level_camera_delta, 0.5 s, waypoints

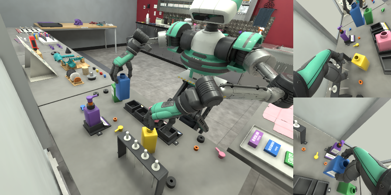R -97 321 665, 1 100 0, -85 1 -53, 53, tips 15 12 124, 24 79 125, 7 80 125, -10 42 57, -22 42 51. L 70 360 375, -5 100 2, 93 5 -35, 28, tips 15 -25 124, 24 -68 125, 6 -68 124, -10 -41 65, -21 -39 59. Base. Camera 561, 4 53 84, 100 -8 0

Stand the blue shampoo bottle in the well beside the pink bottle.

R637458422501488500485t501523496i499489498m500488497r500501499l500500500 L494508391501475503503t500501501i500498500m500498501r500501501l500500501 B500500500
